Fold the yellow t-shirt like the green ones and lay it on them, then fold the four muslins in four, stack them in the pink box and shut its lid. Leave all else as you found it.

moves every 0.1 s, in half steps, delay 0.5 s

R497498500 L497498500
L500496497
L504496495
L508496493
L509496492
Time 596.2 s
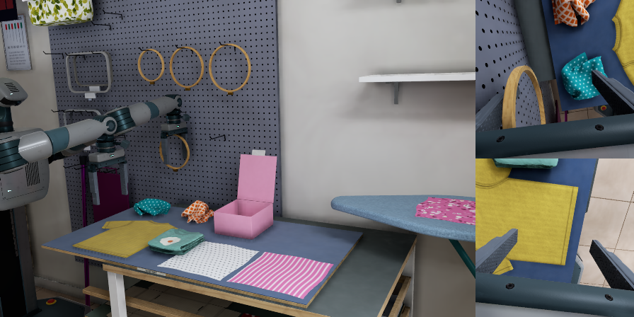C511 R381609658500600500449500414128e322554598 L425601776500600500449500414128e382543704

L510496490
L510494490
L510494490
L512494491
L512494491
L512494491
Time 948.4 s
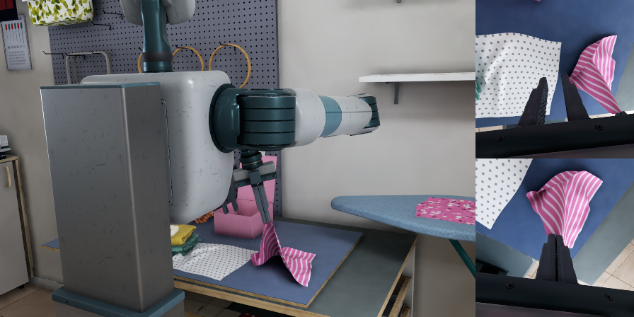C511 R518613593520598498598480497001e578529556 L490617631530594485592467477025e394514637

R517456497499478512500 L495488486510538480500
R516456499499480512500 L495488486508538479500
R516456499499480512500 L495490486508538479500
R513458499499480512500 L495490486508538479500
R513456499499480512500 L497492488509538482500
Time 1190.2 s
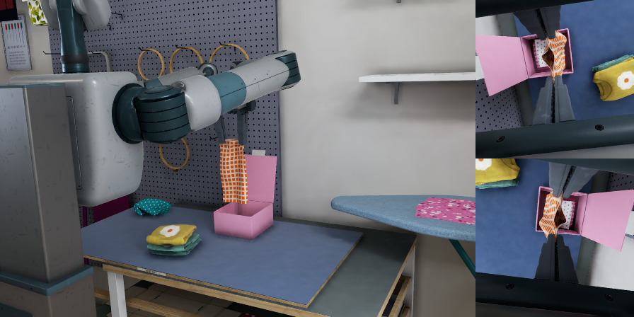C511 R502567677497598518550486585002e528499582 L484567687516599506451513414002e392520665

hold
hold
hold
R497496500
hold
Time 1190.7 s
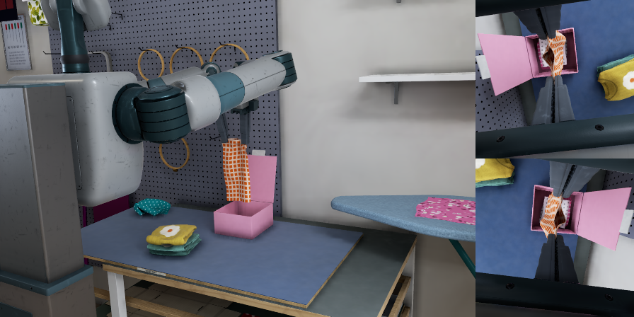C511 R504567680498598518550485585002e526499584 L486567690517598506451514414002e394519664

hold
R497498498
hold
hold
hold
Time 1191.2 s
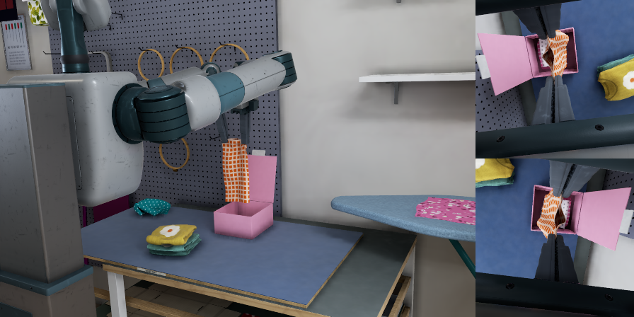C511 R504567680498598518550485585002e526499584 L486567690517598506451513414002e394519664

hold
hold
R498506499e491516508 L498506499e504504498
R498520499e491530508 L498520499e504520498
R498540499e491550508 L497540498e504540498
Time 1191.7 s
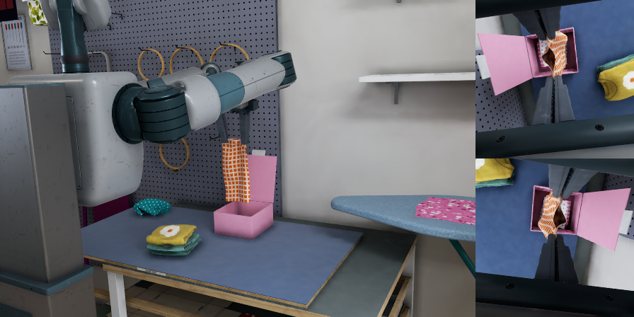C511 R504567680498598518550485585002e526499584 L485567690516598506451513414002e394519664

R500558497e493564510 L498556499e507560498
R500570497e494574508 L498570499e507570498
R500576497e494580508 L498576499e507576498
R498570496e494576508 L500572497e507572498
R498564496e494572508 L498564496e507568498
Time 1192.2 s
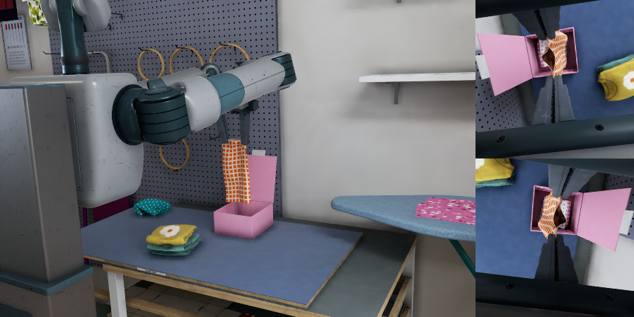C511 R504568680497598518550485585002e526500584 L485568690516598506451514414002e394520664

R498552496e492564507 L498550496e507560498
R500534497e492546507 L498534496
Re491530508
hold
R497500498
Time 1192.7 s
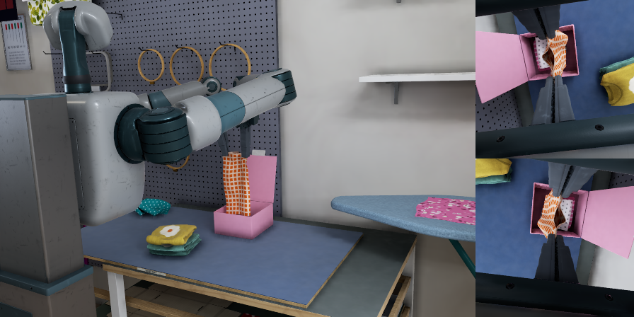C511 R504581680498598518550485585002e526513584 L485581690516598506451513414002e394532664

hold
hold
hold
hold
hold
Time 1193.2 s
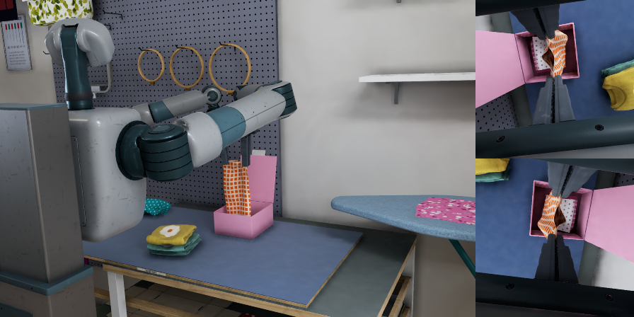C511 R504588680497598518550485585002e526520584 L485588690517598506451513414002e394540664

L498498499
R502504501497498500500 L500504503
R504510505 L502510507
R506518509 L506518509501498498500
R509522512 L506522512
R511524513501500498500 L508524513
R513526517504500498500 L510526517504500498500
R511528518505500496500 L510528520504500498500
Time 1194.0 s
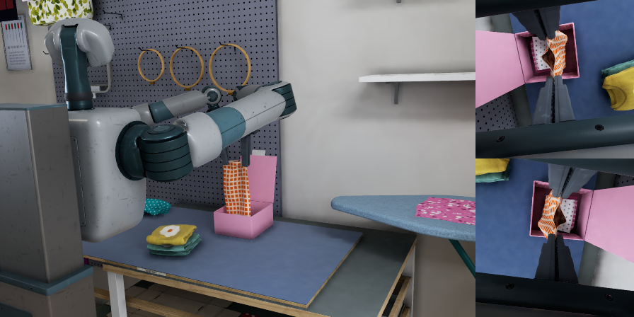C511 R504588680497598518550485585002e526520584 L485588690517598506451513414002e394540664

R512530521505500496500 L512530521505500496500
R513532522505500496500 L513532522505500496500
R514534525505502496500 L515534523508500496500
R515534526508502496500 L518534526509500494500
R519534529509502494500 L517534527509498494500
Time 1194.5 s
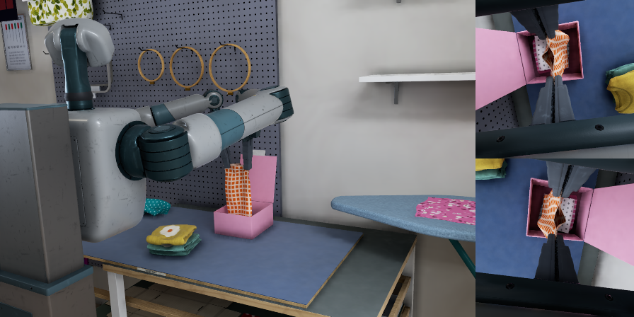C511 R506592683497598518550486586002e524524587 L487592693517598507452514414002e395542663

R519534529509500494500 L517532530509498494500
R519534529509500494500 L517532530509498494500
R519534529509500494500 L517534530509500494500
R519534529509500494500 L517536530509500494500
R519536529509500494500 L517534530509500494500
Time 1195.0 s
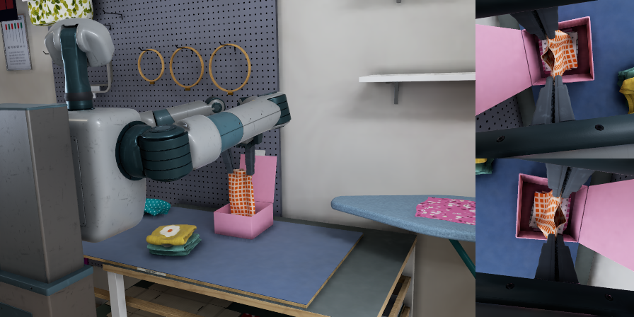C511 R508599688500598521550482585002e522528589 L490599698519598511452519414002e397546662

R519534531509500494500 L519532529509500494500
R517532530509502494500e473528520 L519532529509500494500
R516532529509502494500 L517532527509498494500
R515530526509500494500 L514532528509498494500
R517530525509500494500 L514530525509500494500
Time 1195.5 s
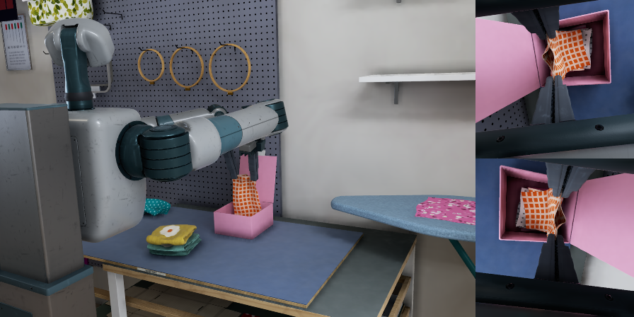C511 R512606694503596526549476584002e520533591 L494606704523596516453525415002e399550661

R515530521509500494500 L513528522508500496500
R513530519508502496500 L513528519508500496500
R510528517508500496500 L510528517508500496500
R509524514508500496500 L507526515508500496500
R506524512 L506524512506500495500
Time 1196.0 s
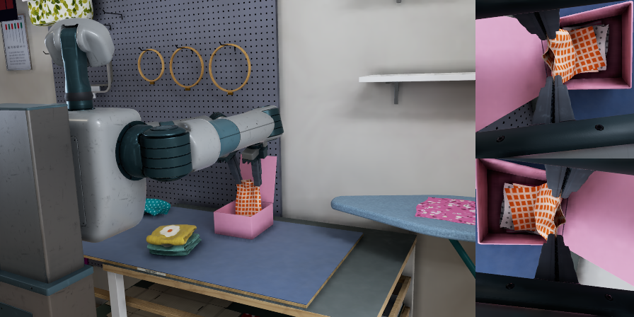C511 R516613700506595532549469582002e517538594 L497613710526594521455531416002e402553659

R506520509505500496500 L506520509
R504514505 L504512505
R502506501 L502506501
L498500499503498500500
hold
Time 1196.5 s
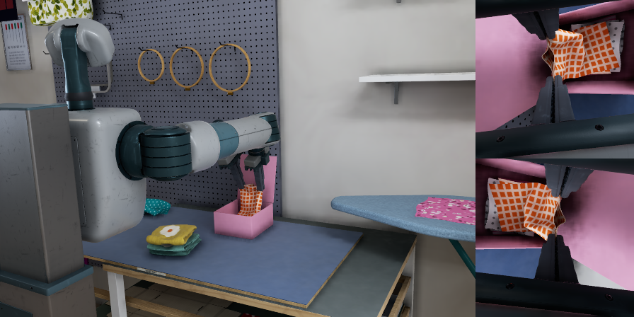C511 R518619705509593537548464580002e515543595 L500619715528592526456536418002e405556658

hold
L498498499500500500500
L500498497
hold
hold
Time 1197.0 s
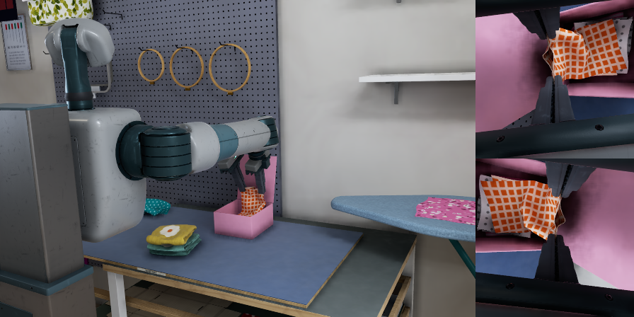C511 R519622706510592538547461579002e514545595 L501622716529591528456539419002e405558657

hold
hold
R499496494
L497496498
hold
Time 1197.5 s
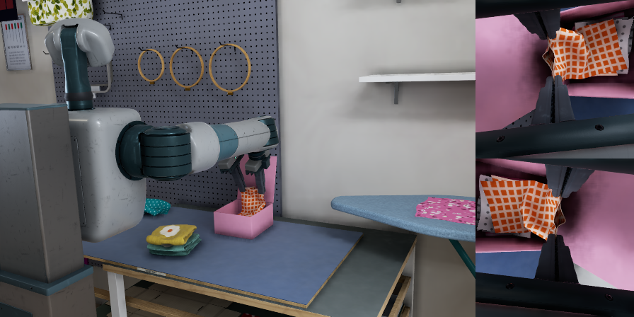C511 R519622706510592538547461579002e514545595 L501622716529591528457539419002e405558657

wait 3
R498492493 L496492495
R494486491 L494486491
R494480488499502502500 L494480488497500500500
R492476487 L492476487e503482502
R491474486498500503500 L491474486496502502500e506480502
R489472484496500502500 L491472486
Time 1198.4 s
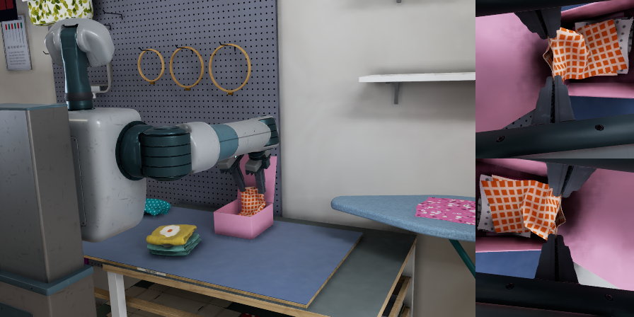C511 R519622706510592538547461579002e514545595 L501622716529591528457539419002e405558657

R489470482 L489470484496502502500
R487470481496500502500 L489468482496500502500
R488468479 L487468481495500504500
R487466478498500503500 L488466479
R487466478495500504500e501478498 L487466478495502504500
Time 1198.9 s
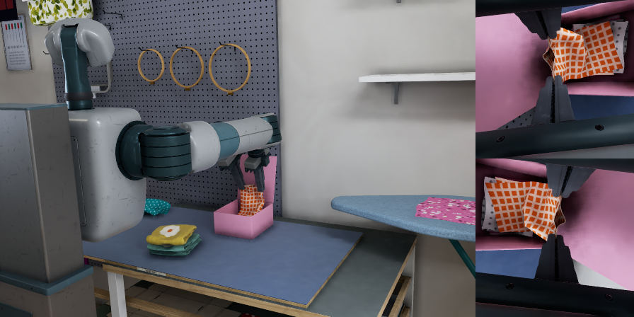C511 R519619704510592538548462579002e516543594 L500619715529592527456538418002e404556658

R485466477495500504500 L487466478495502504500
R483466475494500505500 L483466475493500502500
R483468473495500504500 L482468474492500504500
R484468471492500504500 L483468473
R483466470492500504500 L483466470494500505500
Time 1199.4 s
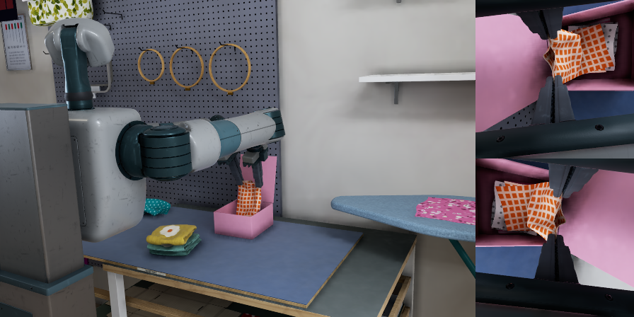C511 R517613701509593536548465580002e519539592 L498613712527593524455535418002e402553659

R483464470492500504500 L483466470494500505500
R481466469492500504500 L481466469492500504500
R481466469 L481466471492502504500
R483466470494500505500 L481466471492502504500
R483466470494498505500 L481466471
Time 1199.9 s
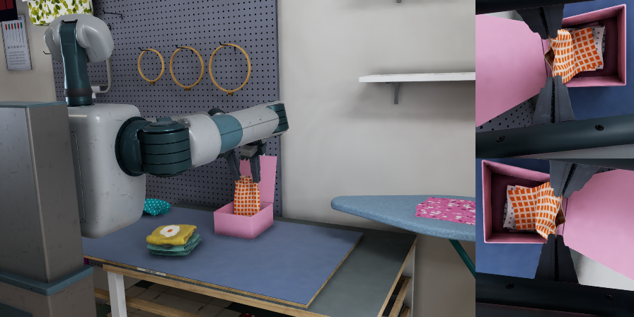C511 R514607697506594532549469581002e521534591 L496607708526595520454530416002e399549661

R483466470492500504500e496480495 L483468470494500505500
R481468471492498504500e495480496 L483468470494500505500
R481468471492500504500 L483468470494500505500
R483468473 L483466470492500504500
R484470471495500504500 L481470471
